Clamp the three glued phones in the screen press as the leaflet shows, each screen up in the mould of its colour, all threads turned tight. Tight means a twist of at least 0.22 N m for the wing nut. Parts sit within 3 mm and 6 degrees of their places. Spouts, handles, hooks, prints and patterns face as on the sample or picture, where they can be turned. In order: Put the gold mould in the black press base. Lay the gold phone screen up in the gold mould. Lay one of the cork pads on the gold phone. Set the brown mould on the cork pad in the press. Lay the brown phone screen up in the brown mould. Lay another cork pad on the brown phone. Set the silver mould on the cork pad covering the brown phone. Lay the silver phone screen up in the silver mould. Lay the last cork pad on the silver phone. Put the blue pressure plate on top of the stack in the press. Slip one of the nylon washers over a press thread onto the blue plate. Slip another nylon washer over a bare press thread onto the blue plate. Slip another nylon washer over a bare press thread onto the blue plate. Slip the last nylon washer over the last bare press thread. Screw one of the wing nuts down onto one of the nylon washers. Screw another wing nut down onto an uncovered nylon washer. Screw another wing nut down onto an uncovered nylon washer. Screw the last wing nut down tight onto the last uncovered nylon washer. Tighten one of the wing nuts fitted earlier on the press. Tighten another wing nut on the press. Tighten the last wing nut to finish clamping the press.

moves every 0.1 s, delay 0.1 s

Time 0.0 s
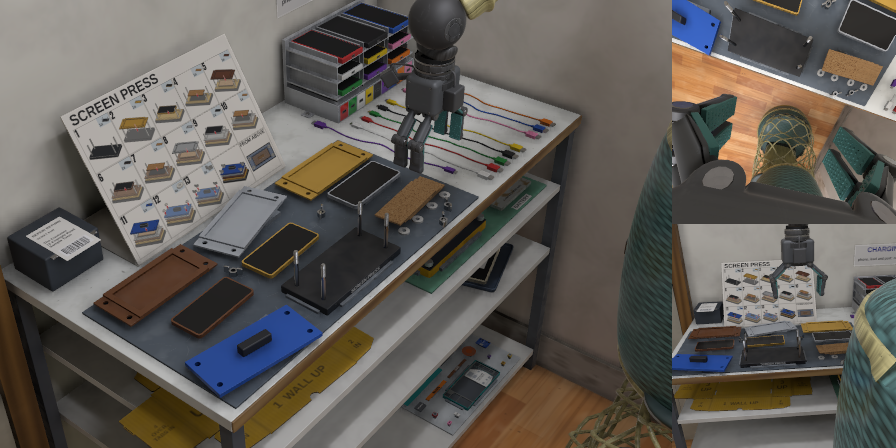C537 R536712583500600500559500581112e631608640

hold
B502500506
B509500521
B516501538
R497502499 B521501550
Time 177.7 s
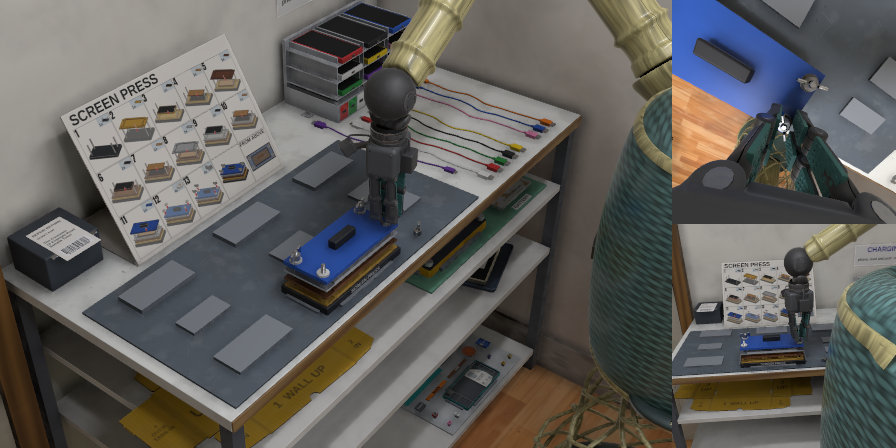C537 R521752599501600500567500574017e592631672

R500499500500557500500e508470464
R500499499500558500500e508470460
R500499499501559500500e508471456
R500500500501553500500
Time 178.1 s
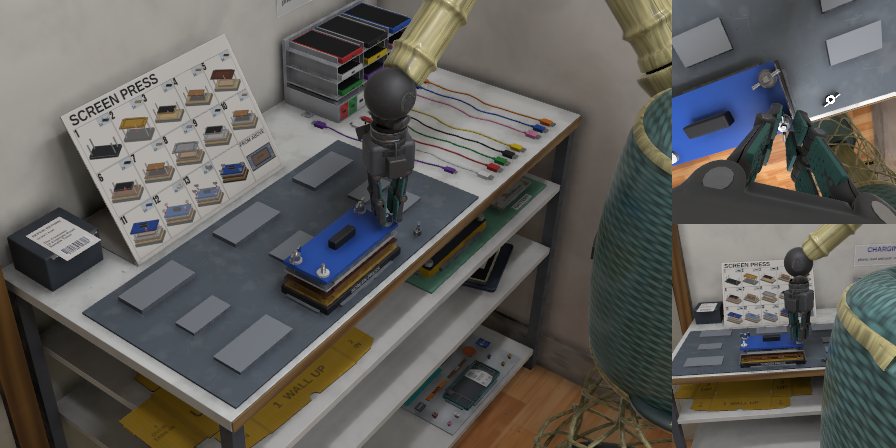C537 R521752599501600500600499495017e595618654

R500500500500541501500e506481466
R500499500500527501500
R500500501500512500500
hold
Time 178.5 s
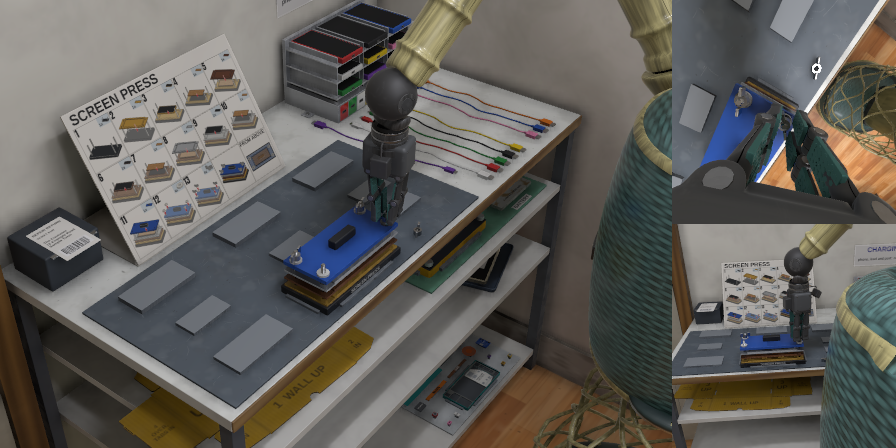C537 R521752599501600499588499453017e597612644

hold
R500497500501487500516e500505512
R500494500501473500500
R500493500500458500500e498517536
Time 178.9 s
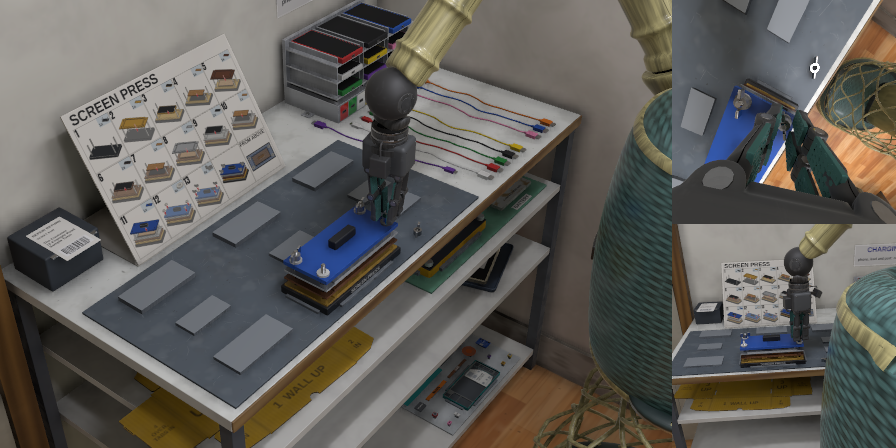C537 R521751599501600500594500465029e597614649

R500494499500447500500e496524545
R500496500500443500500e494529545
R500499500500442499500e492531542
R500500499500442499500
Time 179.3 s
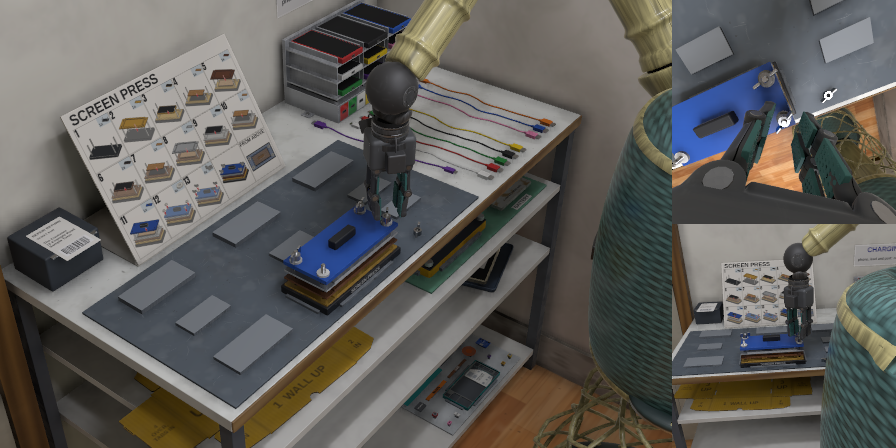C537 R521748599500600500585500553033e595626668

R500501499500444500500e492530532
R500500499499445500500
R500500501499444499500e492530527
R499500500500445500500e492528523
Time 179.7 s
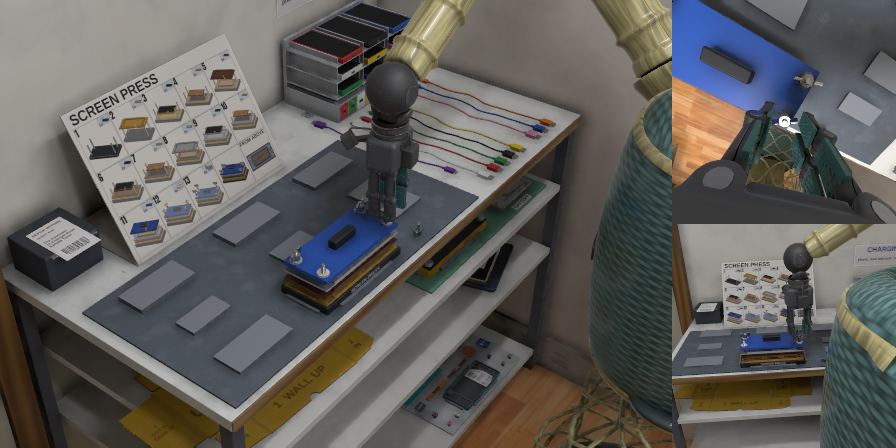C537 R521748599500600499526500596033e592639681

R500501499500447500500e493527520
R500500499500447500500
R500500500500447500500e494525516
R500500500500447500500
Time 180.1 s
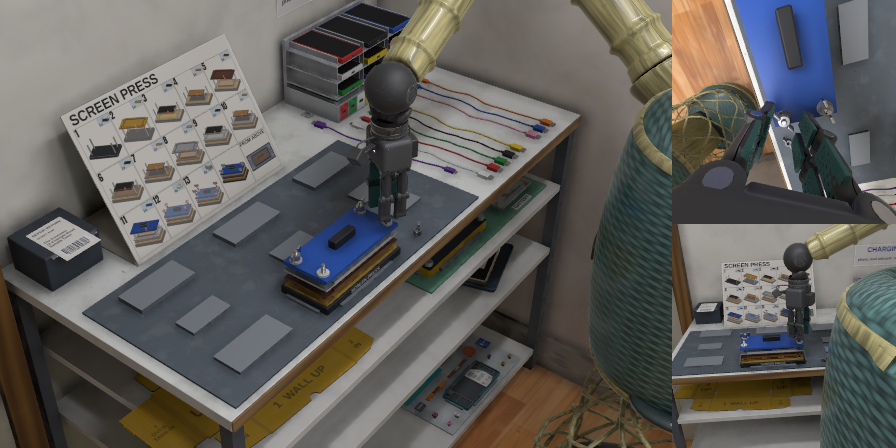C537 R520748600500600500447500585033e589650689

R500501500500447500500e494524514
R500500499500446500500
R500500500500447500500e495522511
R500500499500447500500
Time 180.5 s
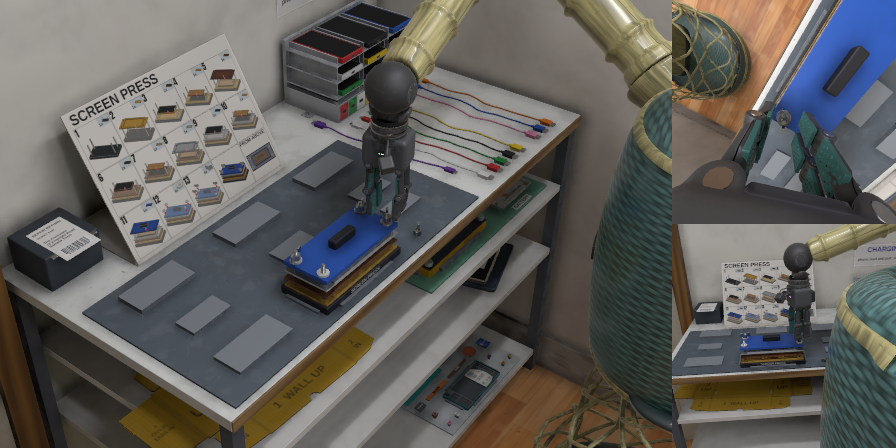C537 R521749600500600500402500520033e587660695

R500500500500448500500e496521510
R500500500500448500500
R500501500500449500500e496519507
R500500500500450500500
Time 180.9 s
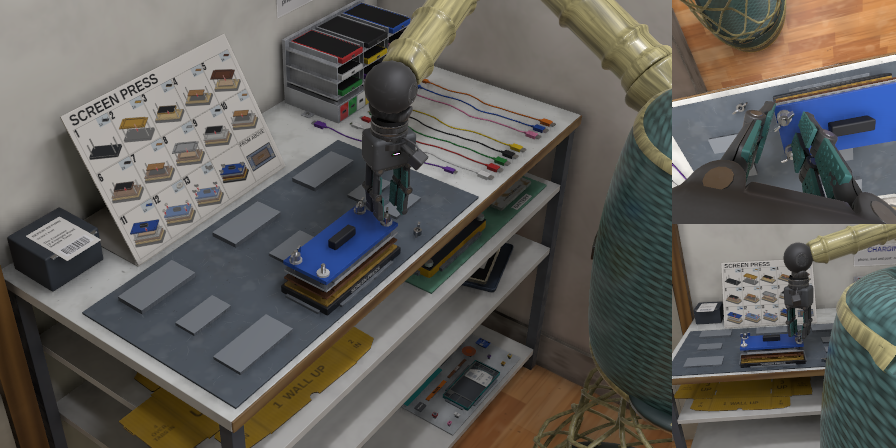C537 R520749600500600500417500444033e585669698

R500500499500449500500e496518506
R500500500500449500500
R500501500500449500500e496518505
R500499500500449500500
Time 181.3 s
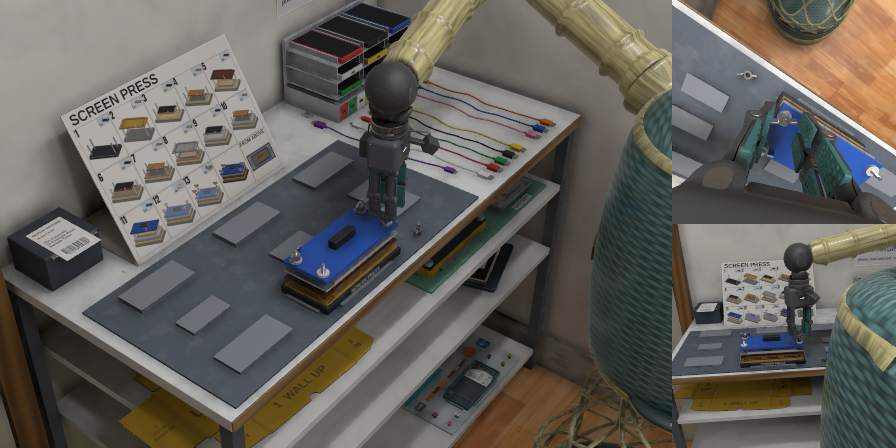C537 R520749600500600500480500402033e584676701

R500500500500449500500e496517504
R499500500500449500500
R499501500500449500500e496516503
R500504500500463500500
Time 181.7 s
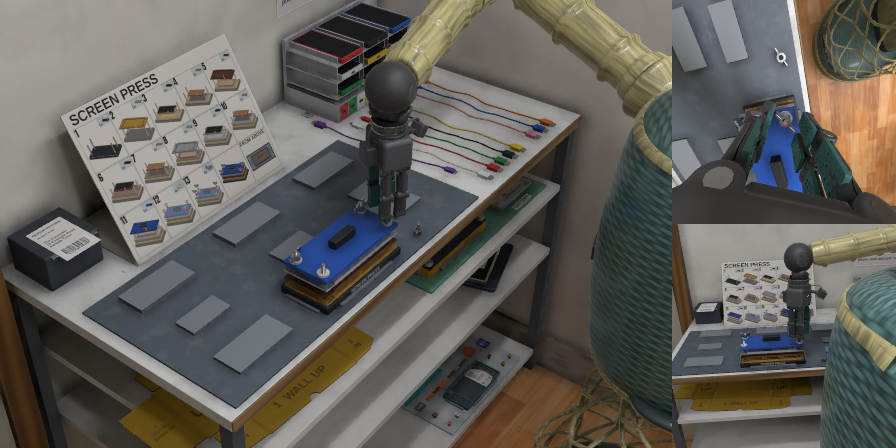C537 R520749600500600500555500417033e582683702

R501509499500483500484
R500509499500510500500e499502500
R500505499500535500500e500495498
R500501501500548500500e502488497
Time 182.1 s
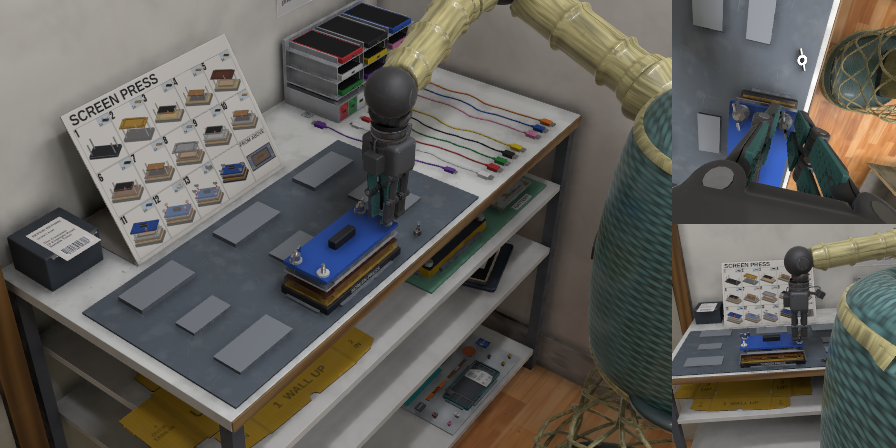C537 R520752600500600500562500422017e582684702

R500500500500550500500
R500500500500552500500e503485496
R500500500500552499500e502488496
R500500500500551500500e503486496
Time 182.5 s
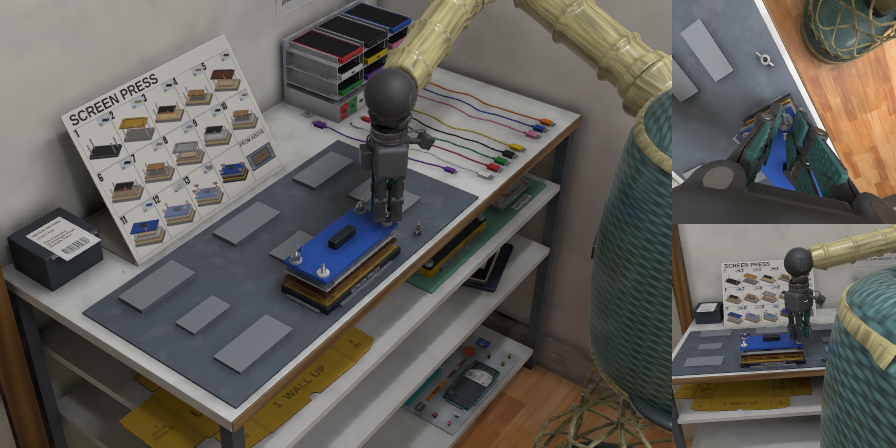C537 R521752600500600500490500400017e583678701

R500500500501551500500
R500499500501551500500e502484494
R500499500500551500500
R500500500500551500500e503484494
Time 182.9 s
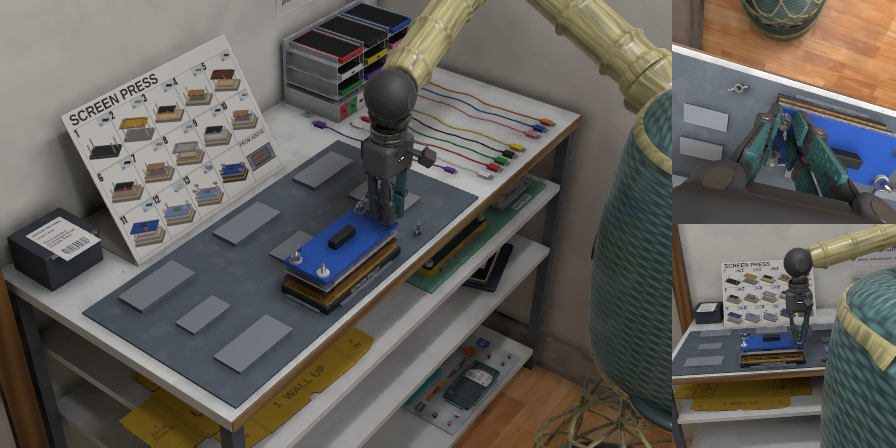C537 R520752600500600500417500444018e584670698

R500499499500551500500
R500499499500550500500e503483492
R500499499500551500500
R500500500500552500500e504481491
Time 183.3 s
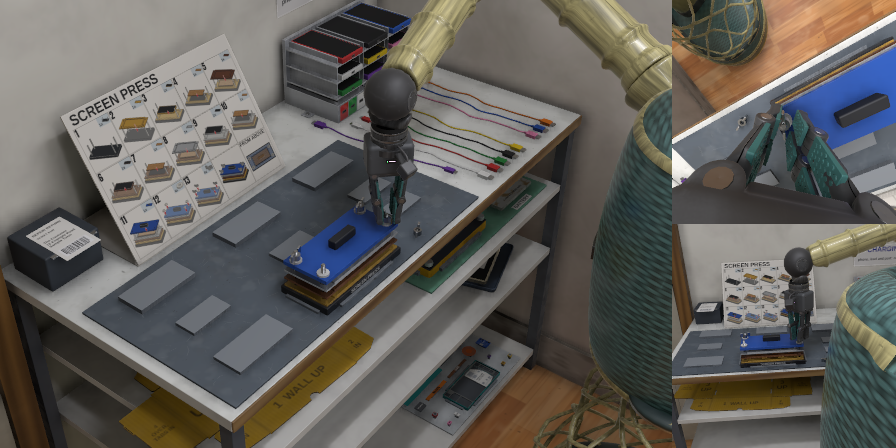C537 R521752600501600500400501509017e586662695

R500500500500553500500e504482491
R499500500500554500500e504480489
R499499500501553500500e504478487
R500499500501553500500
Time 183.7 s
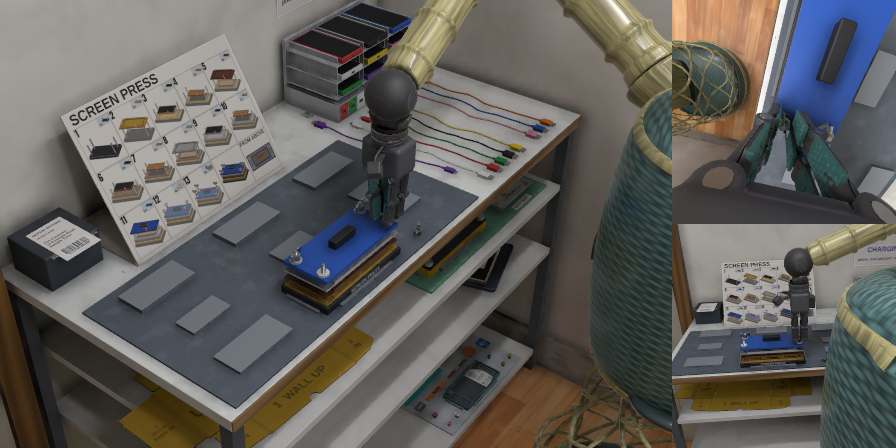C537 R521752600501600500437501578018e587654690

R500500500500554500500e505476485
R500500500500554500500e505478485
R500500500500553500500
R500499500501554500500e506474479
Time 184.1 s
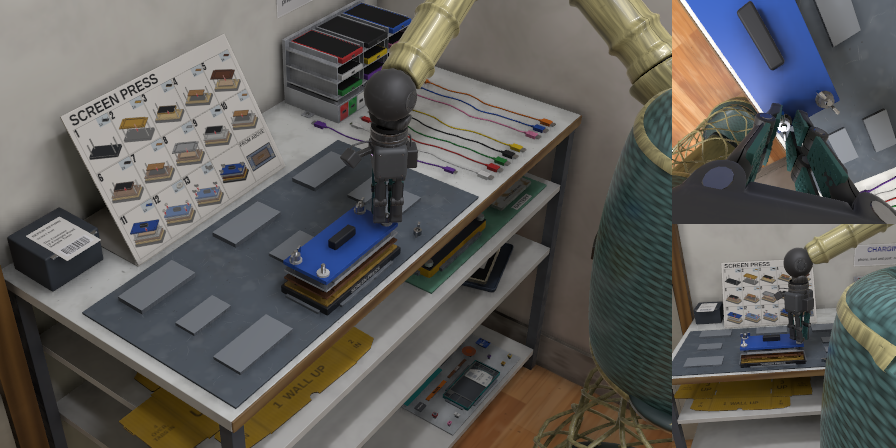C537 R521752599501600500514500599017e590643683

R501499499501554500500
R500499499500556500500e506472474
R500499499500557500500e507472473
R500499500500557500500e507470467
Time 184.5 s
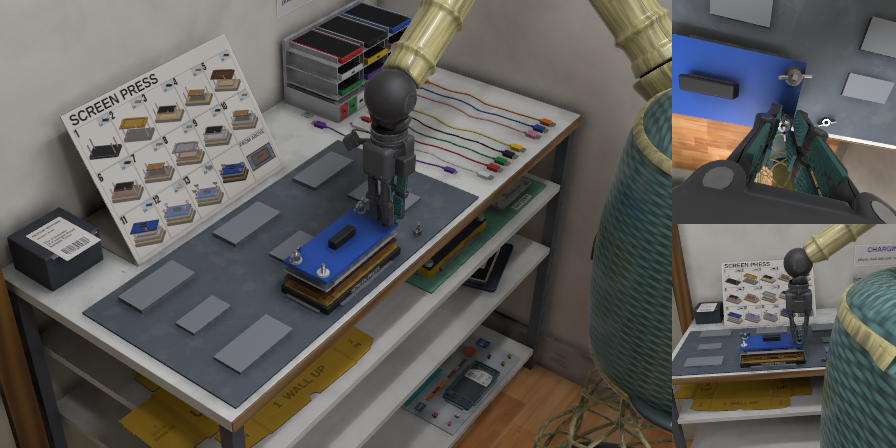C537 R521752599501600500589499546018e592631671

R500499500500558500500e508469463
R500499500501556500500e507472461
R500500500501547500500
R500500500500534501500e505484474
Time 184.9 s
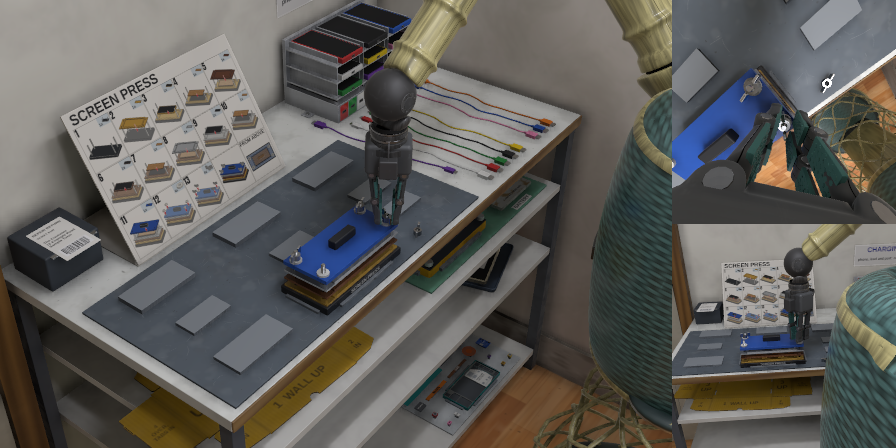C537 R521752599501600500597499474017e595619655

R500499500500518501500
hold
hold
hold
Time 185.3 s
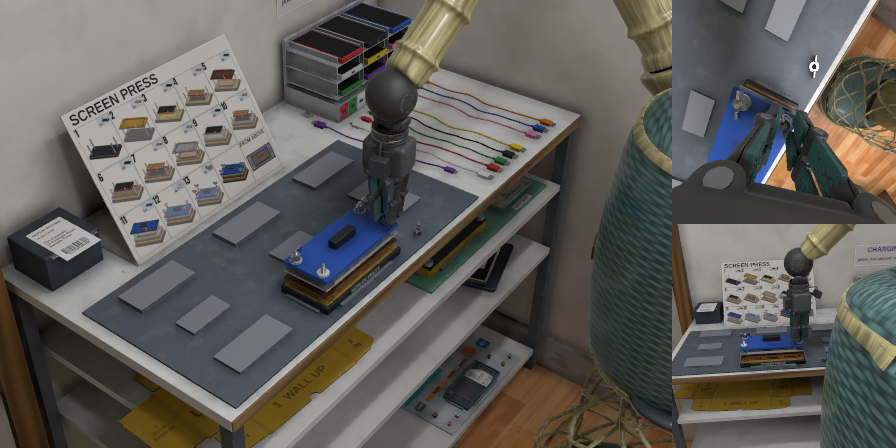C537 R521752599500600500588500453017e596616652

R500497500500487500515
R500495500500473500500e499512523
R500494500500459500500e497520534
R500493500500447500500e496526540
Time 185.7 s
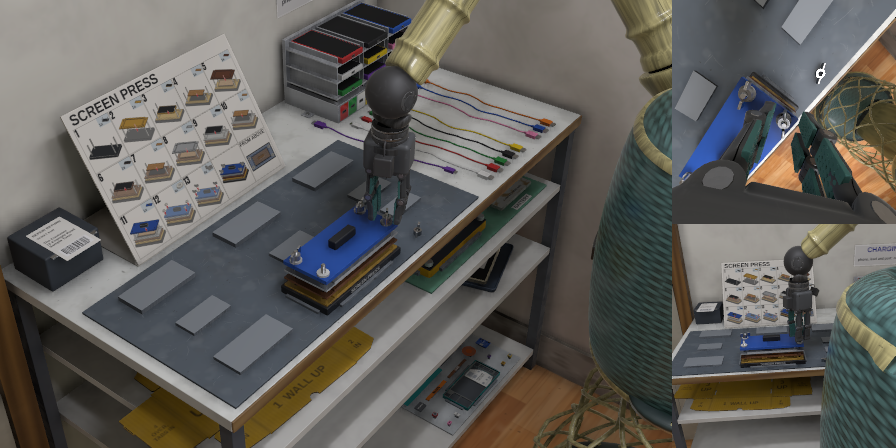C537 R521750599500600500599500489032e595621661

R500496500500442500500e494530540
R500499499500442500500e492531535
R500500499500443499500e491531531
R500500500500444499500e491531528
